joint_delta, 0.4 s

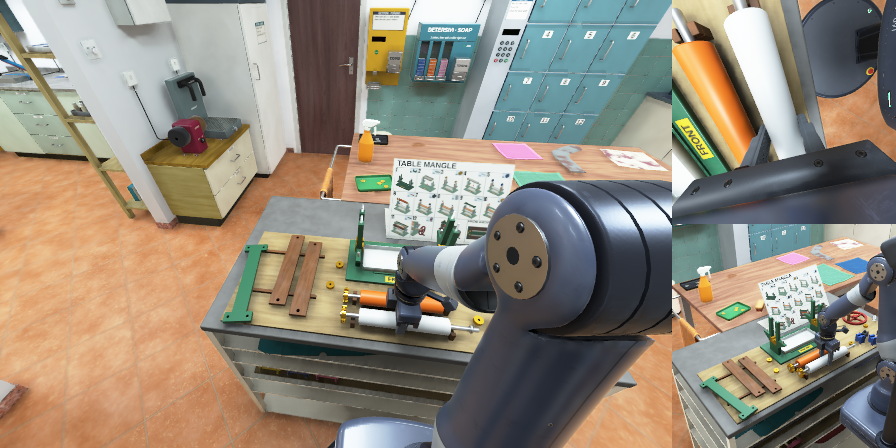R joints -9 21 115 0 44 -82, 371 49 49, 0 0 -100, -100 0 0, 39. Torso joints 488. Base. Camera 25 165 662, 75 10 -66, 14 -99 0

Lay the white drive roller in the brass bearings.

R505449404499647495490 B500500500
